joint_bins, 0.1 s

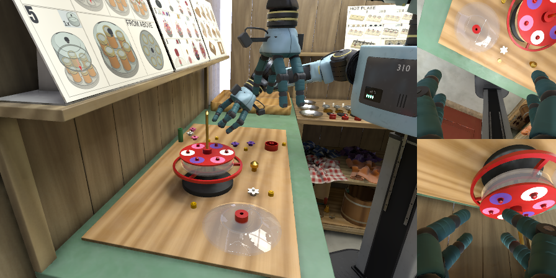R joints 65 49 -62 119 -138 82 150, 563 -167 176, 68 4 -73, -4 100 1, 40, tips 19 -28 131, 19 28 131, -19 28 131, -19 -28 131. L joints 123 17 -105 68 -59 98 -41, 516 77 316, 0 0 -100, 0 -100 0, 112, tips 19 66 131, 19 -66 131, -19 -66 131, -19 66 131. Torso joints 649. Base. Camera 795 584 427, -22 -91 -36, -97 24 -1

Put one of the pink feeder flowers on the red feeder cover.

123 144 133 129 135 117 120 91 128 128 128 128 128 128 128 128 128 128 128 128 128 128 128 128 128 128 128 255 128 128 128 128 128 128 128 128 128 128 128 128 128 128 128 128
